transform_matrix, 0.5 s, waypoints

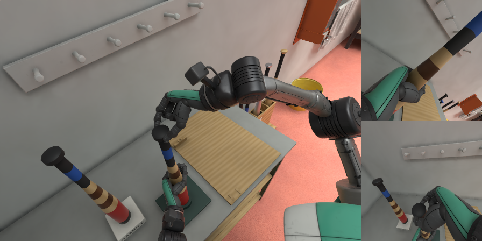R 538 60 488, 8 67 -74, 99 -13 0, 22, tips 17 21 124, 15 72 125, 6 45 63, -10 43 55, -22 42 51. L 545 15 220, 21 -97 -11, -98 -20 -1, 0, tips 18 -53 118, 22 -61 122, 5 -42 108, -12 -88 122, -48 -113 94. Base. Camera 265 175 839, 57 -35 -75, -63 -77 -11
right matrix: 0.095 0.992 0.083 0.538 0.736 -0.126 0.666 0.060 0.671 -0.002 -0.742 0.488; gripper: 0.022; thumb: 0.017 0.021 0.124; index: 0.015 0.072 0.125; middle: 0.006 0.045 0.063; ring: -0.010 0.043 0.055; little: -0.022 0.042 0.051
left matrix: 0.010 -0.979 0.205 0.545 -0.108 -0.205 -0.973 0.015 0.994 -0.012 -0.107 0.220; gripper: 0.000; thumb: 0.018 -0.053 0.118; index: 0.022 -0.061 0.122; middle: 0.005 -0.042 0.108; ring: -0.012 -0.088 0.122; little: -0.048 -0.113 0.094
base: 0.000 0.000 0.000

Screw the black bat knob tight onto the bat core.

right matrix: 0.265 0.933 0.242 0.538 0.692 -0.359 0.627 0.061 0.672 0.001 -0.741 0.487; gripper: 0.007; thumb: 0.025 0.055 0.112; index: 0.020 0.037 0.112; ring: -0.010 0.044 0.055
left matrix: 0.017 -0.978 0.209 0.545 -0.101 -0.210 -0.972 0.015 0.995 -0.005 -0.102 0.219; thumb: 0.019 -0.071 0.108; index: 0.021 -0.048 0.117; middle: 0.005 -0.038 0.106; ring: -0.012 -0.087 0.122; little: -0.049 -0.114 0.093
